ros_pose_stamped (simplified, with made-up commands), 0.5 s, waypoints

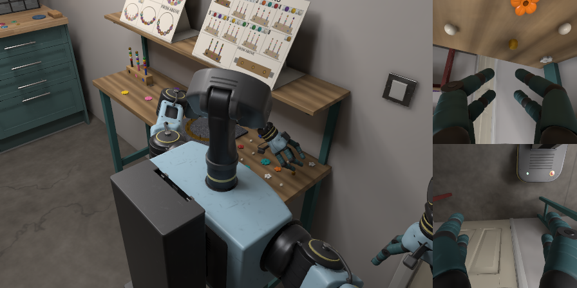R 251 -351 1071, 0 0 -100, 0 100 0, 112, tips 19 -66 131, 19 66 131, -19 66 131, -19 -66 131. L 575 179 872, 38 -65 -66, 87 50 0, 28, tips 18 22 131, 19 -22 131, -19 -22 131, -19 22 131. Base. Camera -331 -436 1706, 52 62 -58, 77 -64 1
right_pose: {position: {x: 0.2507, y: -0.3510, z: 1.0712}, orientation: {x: -0.001, y: -1.000, z: -0.002, w: 0.002}}
right_gripper: {position: 0.1117}
right_thumb: {thumb_x: 0.0185, thumb_y: -0.0659, thumb_z: 0.1311}
right_index: {index_x: 0.0186, index_y: 0.0657, index_z: 0.1312}
right_middle: {middle_x: -0.0186, middle_y: 0.0657, middle_z: 0.1312}
right_ring: {ring_x: -0.0186, ring_y: -0.0658, ring_z: 0.1312}
left_pose: {position: {x: 0.5755, y: 0.1787, z: 0.8721}, orientation: {x: 0.455, y: 0.790, z: -0.205, w: 0.356}}
left_gripper: {position: 0.0279}
left_thumb: {thumb_x: 0.0185, thumb_y: 0.0218, thumb_z: 0.1312}
left_index: {index_x: 0.0186, index_y: -0.0224, index_z: 0.1312}
left_middle: {middle_x: -0.0186, middle_y: -0.0219, middle_z: 0.1311}
left_ring: {ring_x: -0.0186, ring_y: 0.0219, ring_z: 0.1311}
base: {forward: 0.0000, left: 0.0000, turn_left: 0.000}

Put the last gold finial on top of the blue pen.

right_pose: {position: {x: 0.2507, y: -0.3501, z: 1.0715}, orientation: {x: -0.001, y: -1.000, z: -0.002, w: 0.002}}
right_ring: {ring_x: -0.0186, ring_y: -0.0657, ring_z: 0.1312}
left_pose: {position: {x: 0.5863, y: 0.1852, z: 0.8281}, orientation: {x: 0.426, y: 0.770, z: -0.230, w: 0.415}}
left_thumb: {thumb_x: 0.0185, thumb_y: 0.0213, thumb_z: 0.1312}
left_index: {index_x: 0.0186, index_y: -0.0221, index_z: 0.1307}
left_middle: {middle_x: -0.0186, middle_y: -0.0220, middle_z: 0.1310}
left_ring: {ring_x: -0.0186, ring_y: 0.0216, ring_z: 0.1310}
base: {forward: 0.0001, left: -0.0001, turn_left: 0.000}
